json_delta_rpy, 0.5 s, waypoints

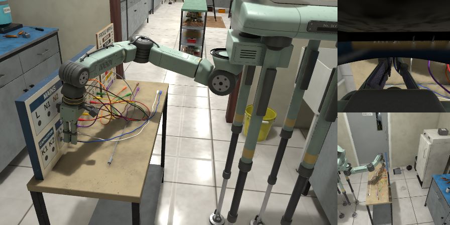R 758 272 855, 17 -1 -99, -1 -100 0, 10. Base. Camera 364 1019 1410, 6 -87 -49, -99 -10 4

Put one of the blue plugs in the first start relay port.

{"arm": {"position": {"x": 10.1, "y": -1.0, "z": 2.0}, "rotation": {"roll": 0.1, "pitch": -0.3, "yaw": 0.4}, "grip": 0.00}, "base": {"forward": 0.6, "left": 0.0, "turn_left": -0.1}}
